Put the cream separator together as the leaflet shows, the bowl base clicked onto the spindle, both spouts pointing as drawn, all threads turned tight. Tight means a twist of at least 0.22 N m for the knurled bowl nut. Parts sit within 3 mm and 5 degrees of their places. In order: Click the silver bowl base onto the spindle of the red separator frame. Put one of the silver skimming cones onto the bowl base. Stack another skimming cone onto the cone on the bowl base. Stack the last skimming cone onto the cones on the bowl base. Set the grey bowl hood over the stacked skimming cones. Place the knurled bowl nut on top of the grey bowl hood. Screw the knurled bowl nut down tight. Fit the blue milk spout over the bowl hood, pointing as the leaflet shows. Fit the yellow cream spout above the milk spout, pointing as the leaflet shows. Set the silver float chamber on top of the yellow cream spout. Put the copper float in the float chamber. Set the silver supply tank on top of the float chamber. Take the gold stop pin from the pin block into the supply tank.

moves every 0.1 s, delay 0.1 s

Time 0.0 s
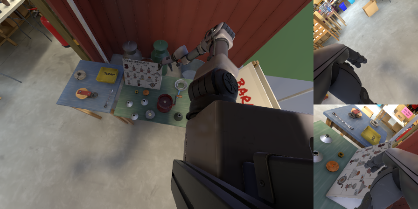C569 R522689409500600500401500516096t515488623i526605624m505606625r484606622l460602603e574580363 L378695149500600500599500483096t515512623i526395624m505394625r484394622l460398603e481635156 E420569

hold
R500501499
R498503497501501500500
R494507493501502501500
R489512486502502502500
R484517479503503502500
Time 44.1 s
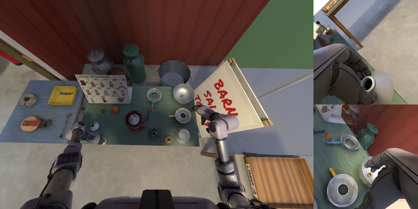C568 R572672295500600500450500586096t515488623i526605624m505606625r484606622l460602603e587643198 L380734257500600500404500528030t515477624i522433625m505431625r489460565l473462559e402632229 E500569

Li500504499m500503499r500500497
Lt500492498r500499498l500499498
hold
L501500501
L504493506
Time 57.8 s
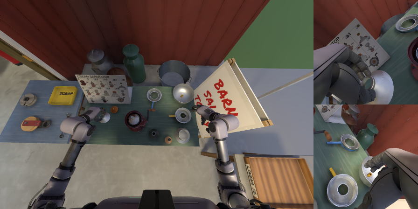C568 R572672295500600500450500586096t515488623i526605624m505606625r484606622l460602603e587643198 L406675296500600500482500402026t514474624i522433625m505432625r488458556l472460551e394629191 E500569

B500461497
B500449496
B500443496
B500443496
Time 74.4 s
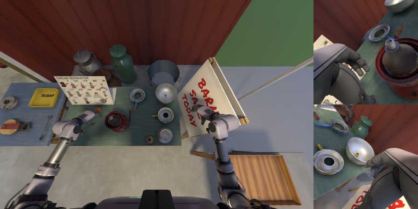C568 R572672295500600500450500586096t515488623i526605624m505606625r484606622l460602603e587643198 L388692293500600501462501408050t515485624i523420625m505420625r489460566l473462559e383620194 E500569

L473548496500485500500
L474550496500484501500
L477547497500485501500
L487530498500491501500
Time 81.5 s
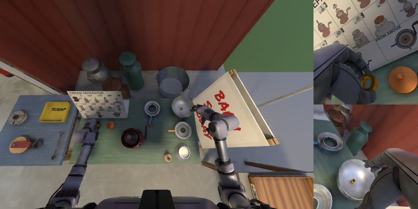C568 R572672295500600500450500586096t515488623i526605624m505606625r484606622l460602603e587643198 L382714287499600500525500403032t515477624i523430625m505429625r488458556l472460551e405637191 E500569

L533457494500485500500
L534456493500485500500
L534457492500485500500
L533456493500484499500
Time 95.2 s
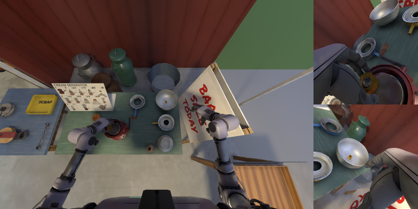C568 R572672295500600500450500586096t515488623i526605624m505606625r484606622l460602603e587643198 L415690280500600499457499410046t515484625i523423626m505423625r489460565l473462559e399629179 E500569

L500500500501445501500
L501500501500445501500
L501500500500443501500
L501500500500443502500
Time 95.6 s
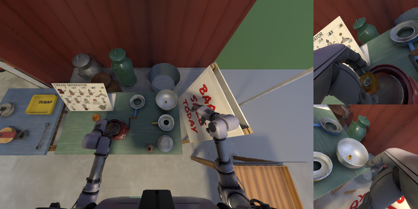C568 R572672295500600500450500586096t515488623i526605624m505606625r484606622l460602603e587643198 L415690280501600500533499405046t515484625i523423626m505423625r489460565l473462559e428641176 E500569

L501500500500443502500
L501499501499445501500
L500499501499444501500
L500499501499444501500t500498500i500502500m500501500
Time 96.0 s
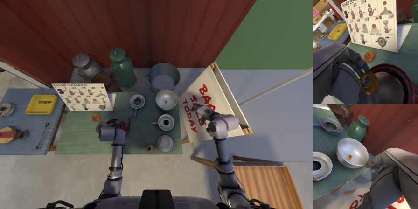C568 R572672295500600500450500586096t515488623i526605624m505606625r484606622l460602603e587643198 L415690280501600500590499457046t515484625i523423626m505423625r489460565l473462559e451647188 E500569

L500500501499444501500t500495500i499506500m500505500
L501499501499448501500t500495500
L500499501499466501500t500495500i499506500m500505500
Lt500495500i500501500m500505500
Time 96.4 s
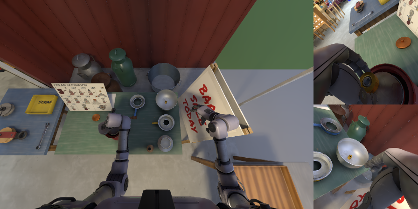C568 R572672295500600500450500586096t515488623i526605624m505606625r484606622l460602603e587643198 L415690280500600501595499532039t515480625i523427626m505426625r489460565l473462559e454648208 E500569

L500500499499498500500t500495500m500505500
Lt500499499i500503499m500501500
Lt501488497i499509498m500504498r500500499l500500499
L500500499500503500500t502478494i499514497m500509496r500500497l500500497
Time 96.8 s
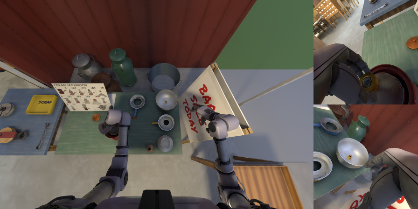C568 R572672295500600500450500586096t515488623i526605624m505606625r484606622l460602603e587643198 L415690280500600500590500543035t515479625i523427626m505429626r489460565l473462559e454648211 E500569

L500500499500522500500t502474493i499515497m500511496
L500500499500542500500r500500497
L500500499500552500500t503473492i499515496m500511496r500500497l500500498
L500500499500555500500t503472491i499516495m500512496l500500498
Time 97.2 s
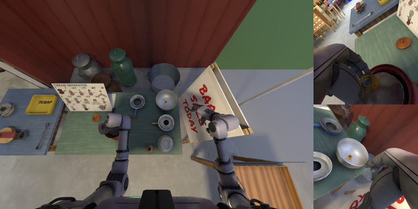C568 R572672295500600500450500586096t515488623i526605624m505606625r484606622l460602603e587643198 L415690280500600500599500514032t515477624i523429626m505430625r489460563l473462556e455648203 E500569

L500500500500556500500r500500497l500500498
L500500500501556500500r500499497l500499498
L500500500501555500500
L500500500501556500500
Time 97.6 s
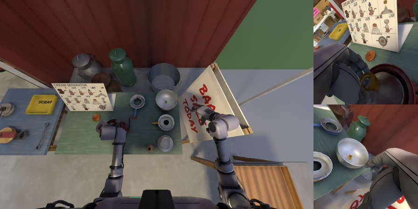C568 R572672295500600500450500586096t515488623i526605624m505606625r484606622l460602603e587643198 L415690280500600499581500441032t515477624i523429625m505430625r489460559l473462554e448646185 E500569

L500500500500556499500r500499498l500499498
L500500500500556499500
L500500500500556499500
L500500500500556499500r500498499l500499499
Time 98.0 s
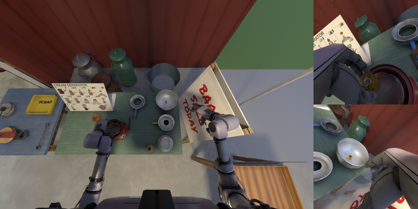C568 R572672295500600500450500586096t515488623i526605624m505606625r484606622l460602603e587643198 L415690280499600499516499401032t515477624i523429625m505430625r488458556l472461552e423640175 E500569

L500500500500555498500
L500500500500556498500
L501500500500555499500
L501500500499556499500
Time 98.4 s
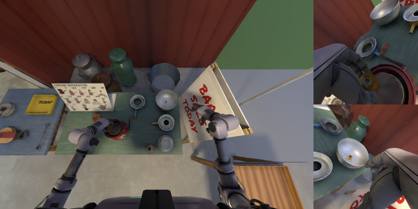C568 R572672295500600500450500586096t515488623i526605624m505606625r484606622l460602603e587643198 L415690280499600500441499419032t514477624i523429625m505430625r488457555l472460551e395627182 E500569

L501500500499555499500
L501499500499555499500
L501499500499556499500
L501500500498552499500
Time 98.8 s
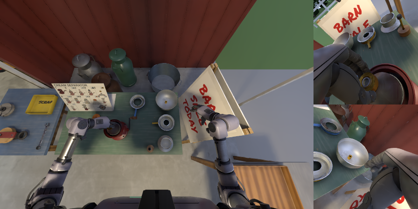C568 R572672295500600500450500586096t515488623i526605624m505606625r484606622l460602603e587644198 L415690280499600501401499485032t514477624i523429625m505430625r488457555l472460551e393630200 E500569

L501499500498534499500
hold
L501499499499503500500
hold
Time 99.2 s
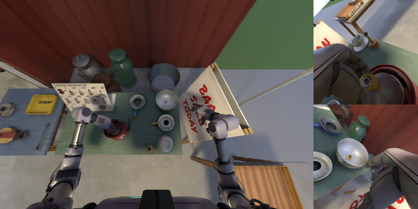C568 R572672295500600500450500586096t515488623i526605624m505606625r484606622l460602603e587644198 L415690280500600500406500533032t515477624i523429625m505431625r488457555l472460551e402636213 E500569

hold
L501499500500499500500t502478494i499512497m500509497
Lt501492498i500504499m500503499
Lt500501500i500499500m500499500
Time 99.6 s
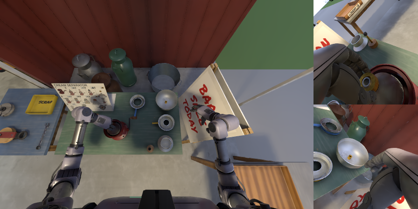C568 R572672295500600500450500586096t515488623i526605624m505606625r484606622l460602603e587643198 L415690280500600500406500533032t515477624i523429625m505430625r488457555l472460551e402636213 E500569

hold
Li500499500m500499500
L500500500t500499500i500499500m500499500
Lt500502500i500497500m500497500
L500500500500496500500t500506500i501494500m500494500r500501503l500501502
L500500500500478500500r500501505l501502505
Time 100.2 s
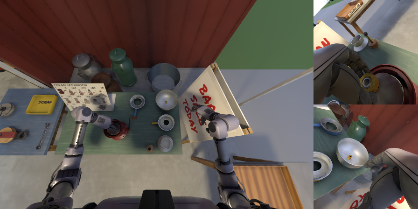C568 R572672295500600500450500586096t515488623i526605624m505606625r484606622l460602603e587643198 L415690280500600500406500533038t515480625i523427625m505428625r488457555l472460551e402636213 E500569

L499500499500458500500t500503500i500497500r500501505l501502506
L499500498500448500500r500501505l500501505
L500500499500446500500t500499500r500501505l500500504
L501500500501445500500r500501504
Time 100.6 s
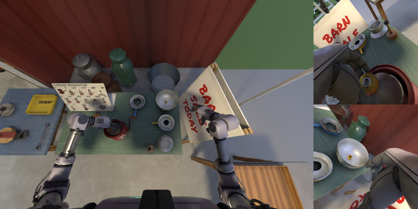C568 R572672295500600500450500586096t515488623i526605624m505606625r484606622l460602603e587643198 L415690280499600499401499485048t515485624i523422625m505423625r488458561l473462557e393630201 E500569

L500500500502445500500r500501503
L500500499502445499500r500501502
L501500500502445499500
L501500500501444500500
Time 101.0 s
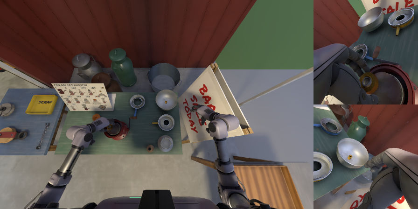C568 R572672295500600500450500586096t515488623i526605624m505606625r484606622l460602603e587643198 L415690280500600499440499420047t515484624i523422625m505423625r489459565l473462559e394627183 E500569

L501500500501444501500
L501500500501443502500
L501500500500444502500
L501500500500444501500
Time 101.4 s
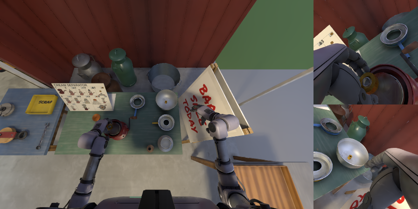C568 R572672295500600500450500586096t515488623i526605624m505606625r484606622l460602603e587643198 L415690280501600500515499401047t515484624i523422625m505423625r489460566l473462559e421639175 E500569

L500500500500445501500
L500500500500445502500
L501499500499445502500
L501499501499444501500
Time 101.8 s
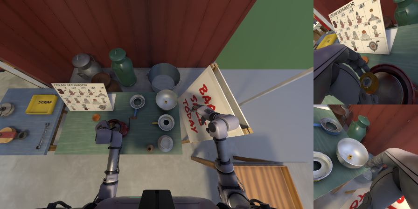C568 R572672295500600500450500586096t515488623i526605624m505606625r484606622l460602603e587643198 L415690280501600500580499440047t515484624i523422625m505423625r489460566l473462559e447646184 E500569

L500499501499445501500t500498500i500501500m500501500
L500500501499445501500t500495500i500505500m500504500
L501500500499447501500t500495500
L501499500499465501500t500495500i500505500m500504500
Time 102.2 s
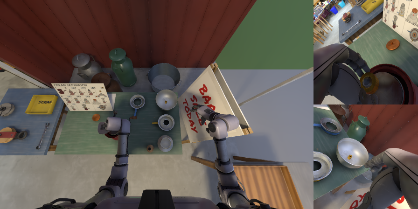C568 R572672295500600500450500586096t515488623i526605624m505606625r484606622l460602603e587643198 L415690280501600501599499514044t515483625i523423625m505424625r489460566l473462559e455648203 E500569

L500499500t500495500i500505500m500504500
Lt500496500i500500501m500504500
Lt501500500i500499500m500504500
Lt501495499i500503499m500501500
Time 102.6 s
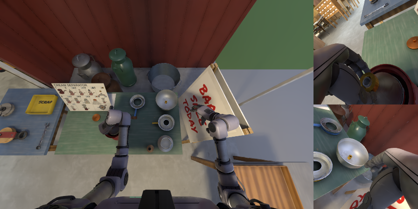C568 R572672295500600500450500586096t515488623i526605624m505606625r484606622l460602603e587643198 L416690280500600500590500543036t515479625i523427626m505429625r489460566l473462559e454648211 E500569

L500500500500504500500t501484496i499509498m500506498r500500498l500500498
L500500500500522500500t501482496m500507498r500500497
L500500499500542500500t501481495i499510498m500508497l500500497
L500500499500553500500t502480495i499510498m500509497r500500497
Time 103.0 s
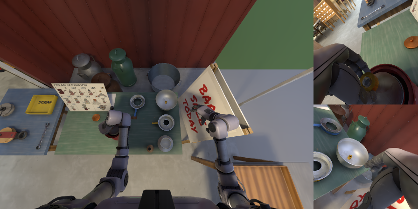C568 R572672296500600500450500586096t515488623i526605624m505606625r484606622l460602603e587643198 L416690280500600500595500532033t515477624i523428625m505429625r489460564l473462558e454648208 E500569

L499500500500556500500t502478494i499512498m500510497r500500497l500500498
L499500500500555500500t502475493i499513497m500511496l500500498
L499500500501555500500t502472491i499514496m500513495r500500497l500500498
L500500500501555499500l500499498
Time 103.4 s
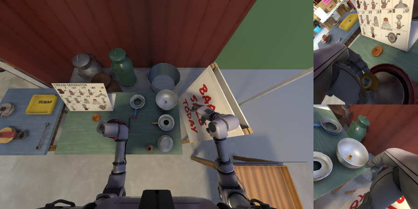C568 R572672295500600500450500586096t515488623i526605624m505606625r484606622l460602603e587643198 L415690280500600499591500458032t515477624i523428625m505430625r489460561l473462555e452647189 E500569

L500500500501555499500m500512496r500499497l500499498
L500500500501555499500t503473491i499514497r500499497l500499498
L500499500500555499500
L500500501500556499500
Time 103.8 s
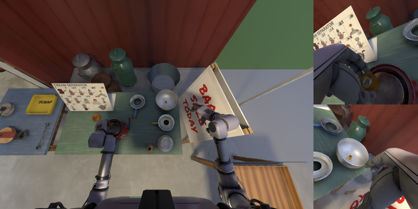C568 R572672295500600500450500586096t515488623i526605624m505606625r484606622l460602603e587643198 L415690280499600500534500406032t514476624i523429625m505430625r488459558l473461553e431642176 E500569

L500500501500556499500r500499499l500499499
L501500501500555499500
L501500501499555499500
L501500500499555498500
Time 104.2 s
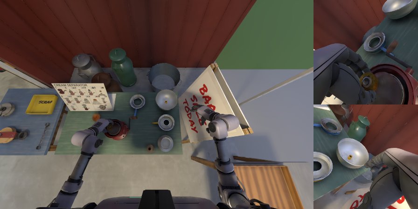C568 R572672295500600500450500586096t515488623i526605624m505606625r484606622l460602603e587643198 L415690280498600500457499410032t514476624i523429625m505430625r488458556l472460551e400630179 E500569

L501500500499555498500
L501500500499555499500
L501500500499556499500
L501500500499557499500
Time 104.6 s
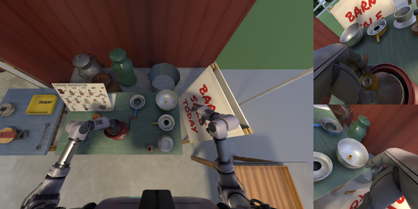C568 R572672295500600500450500586096t515488623i526605624m505606625r484606622l460602603e587644198 L415690280499600501406499465032t514476624i523429625m505430625r488458556l472460551e391627195 E500569

L502499500498552499500
L502499500498534500500
hold
L501499499499503500500
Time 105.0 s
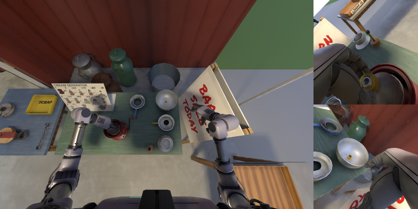C568 R572672296500600500450500586096t515488623i526605624m505606625r484606622l460602603e587644198 L415690280500600501405500532032t515477624i523429625m505431625r488458556l472460551e402636212 E500569

hold
hold
Lt503478494i499510498m500509497
L501500499500499500500t501493498i500503499m500503499
Lt500501500i500499500m500499500
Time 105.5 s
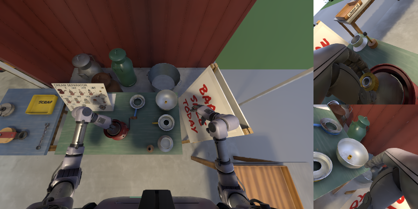C568 R572672295500600500450500586096t515488623i526605624m505606625r484606622l460602603e587643198 L415690280500600500406500534032t515477624i523429625m505430625r488458556l472460551e403636213 E500569

hold
Li500499500m500499500
Lt500499500i500499500m500499500
Lt500501500i500497500m500497500
L500500500499496500500t501506500i501494500m500494500r500501503l500501502
L500500500500478500500i500495500r500501505l500502505
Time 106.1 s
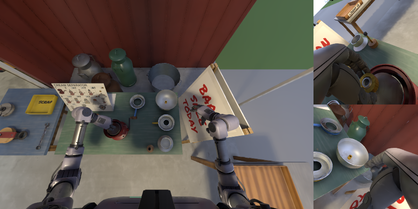C568 R572672295500600500450500586096t515488623i526605624m505606625r484606622l460602603e587643198 L415690280500600500406500533038t514480624i523427625m505428625r488458556l472460551e402636212 E500569

L500500500500459500500t501504500r500501505l501502506
L498500498500447500500t500501500r500501506l500501505
L499500499501444500500t500499500r500501505l500501503
L501499500501444500500r500501504l500500502
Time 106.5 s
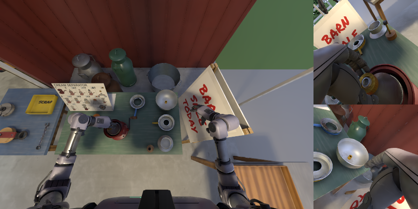C568 R572672295500600500450500586096t515488623i526605624m505606625r484606622l460602603e587643198 L415691280499600499401499486048t515485624i523422625m505423625r489459561l473462557e394630201 E500569

L501499500501445499500
L501500500502444499500r500500501l500500501
L501500500502444500500
L502500500502445501500
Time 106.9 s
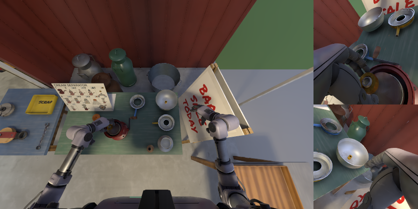C568 R572672295500600500450500586096t515488623i526605624m505606625r484606622l460602603e587643198 L415690280500600498441499420047t515484624i523422625m505423625r489460565l473462559e394627183 E500569

L501499500501444501500
L500499500501444501500
L500500500500444501500
L501500500500444501500
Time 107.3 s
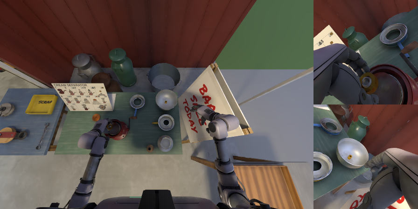C568 R572672295500600500450500586096t515488623i526605624m505606625r484606622l460602603e587643198 L415690280501600500514499401047t515484624i523422625m505423625r489460566l473462559e420639175 E500569

L501500500500445502500
L500500500499445502500
L501500501499445501500
L501499501500444501500
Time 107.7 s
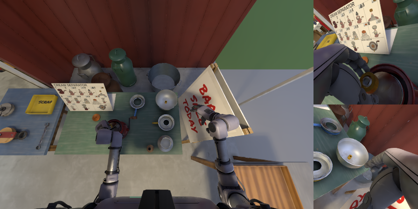C568 R572672295500600500450500586096t515488623i526605624m505606625r484606622l460602603e587643198 L415691280501600500580499440047t515484624i523422625m505423625r489460566l473462559e447646184 E500569

L501499501499444501500t500498500i500501500m500501500
L500500500499445501500t500495500i500505500m500504500
L500499501499448501500
L500499500499466501500t500495500i500505500m500504500
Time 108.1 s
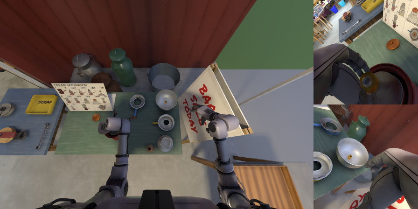C568 R572672295500600500450500586096t515488623i526605624m505606625r484606622l460602603e587643198 L416691280501600501599499514044t515483624i523423625m505424625r489460566l473462559e455648203 E500569

L500499500t500496500i500505500m500504500
Lt500496500m500504500
Lt500501500i500499500m500504500
Lt500499500i500501500m500499500
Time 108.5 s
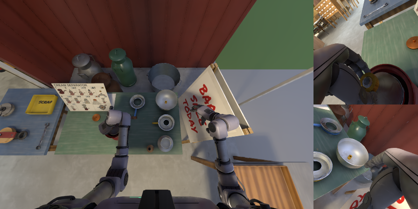C568 R572672295500600500450500586096t515488623i526605624m505606625r484606622l460602603e587643198 L415690280500600501591500543036t515479625i523428625m505429625r489460566l473462559e454648211 E500569

L500500500499503500500t501488498i500506499m500504499r500500499l500500499
L500500500500521500500t501478495i499512498m500509497r500500497l500500497
L500501500500542500500
L500500499500554500500t502479494i499512497m500510496r500500497
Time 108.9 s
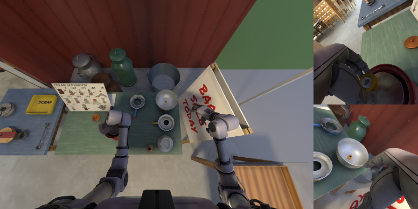C568 R572672296500600500450500586096t515488623i526605624m505606625r484606622l460602603e587643198 L415690280500600500595500533033t515477624i523428625m505429625r489460565l473462558e454648208 E500569

L500500500500555500500t502476493i499513497m500511496r500500497l500500498
L500500500501555500500t503474492i499515496m500513496l500500498
L500500500501556500500t503472491i499516496m500513496r500500497l500500498
L500500500501555500500r500499497l500500498
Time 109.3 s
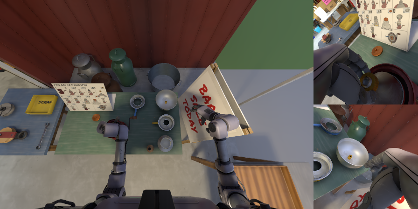C568 R572672295500600500450500586096t515488623i526605624m505606625r484606622l460602603e587643198 L415690280500600499591500458032t515477624i523429625m505430625r489460561l473462555e452647189 E500569

L500500500500556499500l500499498
L500500500500556499500r500499498l500499498
L500500500500556499500
L500500500500556499500r500499498l500499498
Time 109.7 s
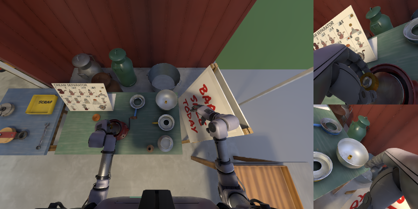C568 R572672295500600500450500586096t515488623i526605624m505606625r484606622l460602603e587643198 L415690280499600499535500406032t515477624i523429625m505430625r488459558l473462553e431642176 E500569

L500500500500556498500
L501500500500556498500
L501500500499555499500
L501500500499555499500
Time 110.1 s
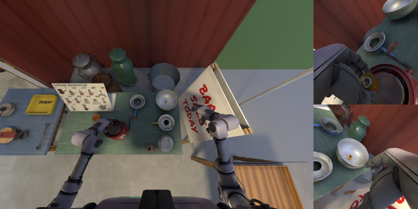C568 R572672295500600500450500586096t515488623i526605624m505606625r484606622l460602603e587643198 L415691280499600500457500410032t515477624i523429625m505430625r488458556l472461551e400630179 E500569

L501500500499556499500
L501500500499556498500
L501500500499556499500
L501500500499555499500
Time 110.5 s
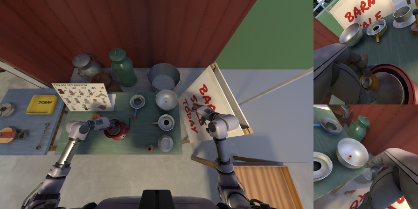C568 R572672295500600500450500586096t515488623i526605624m505606625r484606622l460602603e587644198 L415691280499600501406499466032t515477624i523429625m505430625r488458556l472461551e391628195 E500569

L501500500498553500500
L501500500498534500500
hold
hold
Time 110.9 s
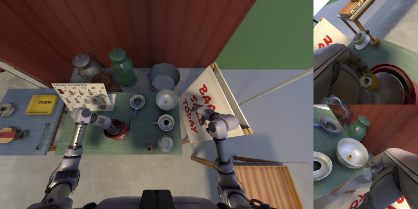C568 R572672296500600500450500586096t515488623i526605624m505606625r484606622l460602603e587644198 L415691280500600501405500532032t516477624i523429625m505431625r488458556l472461551e402636212 E500569

L501500499499500500500
Lt502478494i499511497m500509497r500499500l500499500
Lt500492498i500504499m500503499r500499500
L501500499500499500500t500501500i500499500m500499500r500501500l500501500
Lr500501500l500501500
